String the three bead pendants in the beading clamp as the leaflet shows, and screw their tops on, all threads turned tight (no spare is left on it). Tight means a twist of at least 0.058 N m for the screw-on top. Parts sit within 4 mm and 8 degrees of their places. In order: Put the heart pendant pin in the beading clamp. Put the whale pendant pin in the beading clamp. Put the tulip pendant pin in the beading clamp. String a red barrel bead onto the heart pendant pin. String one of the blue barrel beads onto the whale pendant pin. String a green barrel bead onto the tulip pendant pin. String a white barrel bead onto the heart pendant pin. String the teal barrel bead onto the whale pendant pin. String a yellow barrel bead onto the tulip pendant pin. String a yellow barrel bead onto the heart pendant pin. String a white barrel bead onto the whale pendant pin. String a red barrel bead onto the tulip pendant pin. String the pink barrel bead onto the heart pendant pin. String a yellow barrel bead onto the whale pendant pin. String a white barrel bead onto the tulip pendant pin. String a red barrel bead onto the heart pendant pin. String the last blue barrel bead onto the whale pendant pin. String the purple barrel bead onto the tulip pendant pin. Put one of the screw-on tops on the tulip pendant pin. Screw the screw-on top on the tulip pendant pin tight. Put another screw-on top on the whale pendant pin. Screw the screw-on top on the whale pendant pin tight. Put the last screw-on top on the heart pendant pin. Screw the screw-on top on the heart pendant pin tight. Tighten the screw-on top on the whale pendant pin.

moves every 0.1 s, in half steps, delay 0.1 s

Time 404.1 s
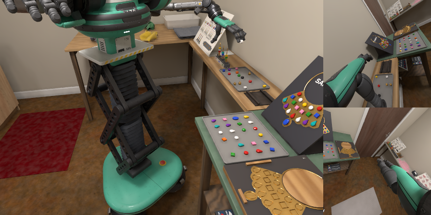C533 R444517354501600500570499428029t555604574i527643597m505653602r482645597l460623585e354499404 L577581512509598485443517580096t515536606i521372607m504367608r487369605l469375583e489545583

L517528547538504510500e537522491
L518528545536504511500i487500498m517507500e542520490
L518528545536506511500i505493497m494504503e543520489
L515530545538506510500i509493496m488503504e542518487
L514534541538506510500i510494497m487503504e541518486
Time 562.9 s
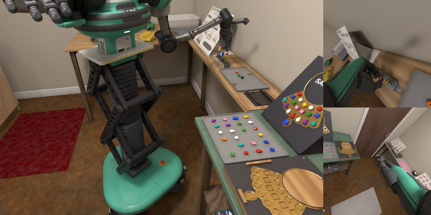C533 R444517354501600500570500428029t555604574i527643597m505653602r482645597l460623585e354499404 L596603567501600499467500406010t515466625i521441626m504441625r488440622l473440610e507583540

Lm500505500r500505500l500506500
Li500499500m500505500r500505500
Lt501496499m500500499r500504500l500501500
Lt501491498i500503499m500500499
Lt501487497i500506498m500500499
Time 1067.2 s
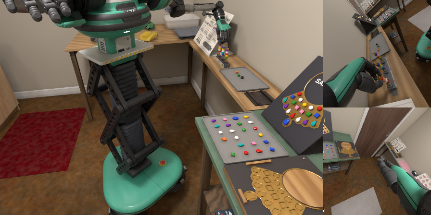C533 R444517354501600500570499428029t555604574i527643597m505653602r482645597l460623585e354499404 L593603596501600499471501596010t516468624i522440626m504445625r487449622l472446609e520545578

Lt499507500i500491499m500487500r501491499l499487500
Lt499505500i499493499m500490500r500486500l500488500
Li499497500r500489500l501492500
Lr500493500l501495500
hold
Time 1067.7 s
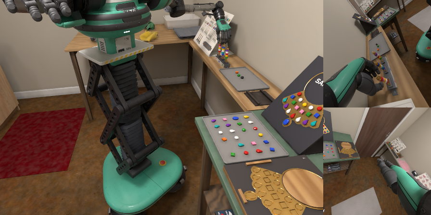C533 R444517354501600500570499428029t555604574i527643597m505653602r482645597l460623585e354499404 L593603596501600499471501596025t515473624i521433625m504434625r488434622l473433609e520545578

Lr500499500
hold
hold
L501500502498486501500
L503500503497470500500
L501500502500454500500
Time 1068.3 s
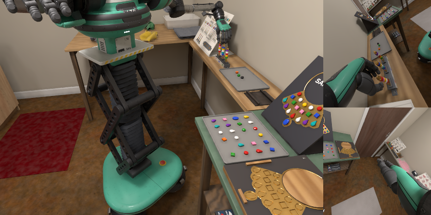C533 R444517354501600500570500428029t555604574i527643597m505653602r482645597l460623585e354499404 L594603596501600498461502592025t515474624i521433626m504434625r488433622l473431609e517547578

L497498500500440500500
L497498500500432500500e422528502
L499500498500432500500
L499500498500432500500
L499500498500434500500
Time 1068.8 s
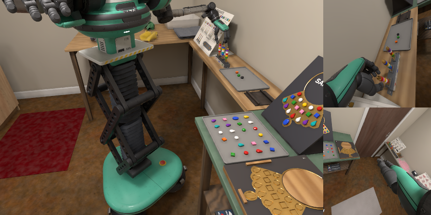C533 R444517354501600500570499428029t555604574i527643597m505653602r482645597l460623585e354499404 L593603596500600499415501553025t515474624i521433626m504434625r488433622l473431609e499554578

L500498500500446500500
L502500499499464498500t500497500i500503500m500502500r500503500l500503500
L500500497499482498500t500495500i500506500m500504500r500505500l500505500
L499500498500494500500r500505500l500505500
Lt500496500i500506500m500504500r500505500l500506500
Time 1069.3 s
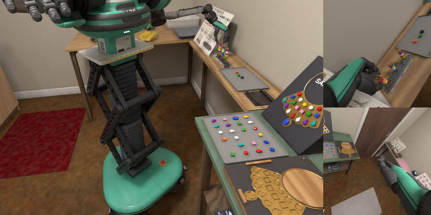C533 R444517354501600500570500428029t555604574i527643597m505653602r482645597l460623585e354499404 L593603596501600499403501526017t515470624i521438626m504437625r488437622l473435610e492556577

Lt500496500i500506500m500504500r500505500l500506500
Lt499496500i500506500m500504500r500505500l500506500
Lt499496500i500506499m500504500r500505500l500506500
Lt500501500i500501499m500504500r500505500l500506500
Lm500504500r500505500
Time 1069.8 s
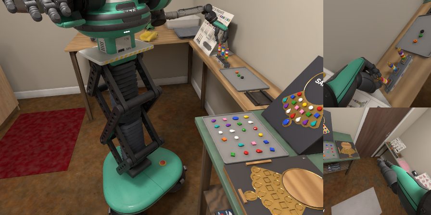C533 R444517354501600500570499428029t555604574i527643597m505653602r482645597l460623585e354499404 L593603596501600499403501526010t515467625i522443626m504443625r488444622l472444610e492556577

Lm500504500r500505500
Lm500504500
Lm500504500
Lt500492498i499503499m500500499
Lt501485496i499506498m500501499
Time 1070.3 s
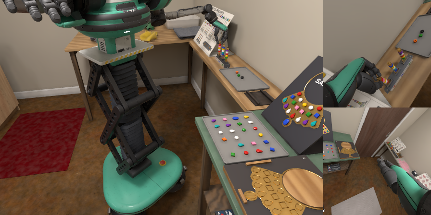C533 R444517354501600500570499428029t555604574i527643597m505653602r482645597l460623585e354499404 L593603596500600499404501526008t515468625i521443625m504448625r488449622l472447610e492556577

hold
Lt501489497i500507498m500503499l500501500
Lt501489497i500509497m500504498
Li499510497r500501500
Lt501489497l500501500
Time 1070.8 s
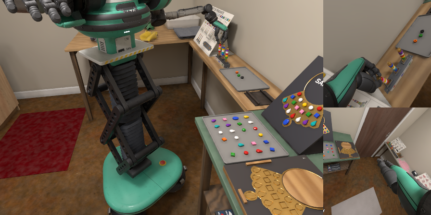C533 R444517354501600500570499428029t555604574i527643597m505653602r482645597l460623585e354499404 L593603596501600499404501526005t515465624i522442626m504447625r488450622l472447610e492556577

Lt501488496i499510497
L500500500500508500500t502487496
L500500500503516500500
L501500502503526500500i499511496
L500500500500534500500t501487496
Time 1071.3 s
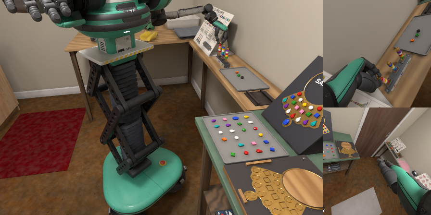C533 R444517354501600500570499428029t555604574i527643597m505653602r482645597l460623585e354499404 L593603596501600500407500537005t515464624i522442626m504448624r488450622l472448610e494555577

L502500499500538500500t501486495
L503500500500540500500
L501500502500540500500
L500498500500538500500
L500498500500538500500t499488496i499512495
